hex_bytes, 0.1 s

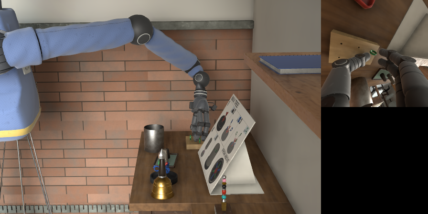R 160 667 2019, -8 90 -43, 33 -38 -86, 21, tips 0 -23 176, 15 21 178, -15 21 178. Base. Camera 721, 0 25 97, 100 1 0

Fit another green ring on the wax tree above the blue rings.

8037FB80C800800800EA5800800800800800800800800800800800800
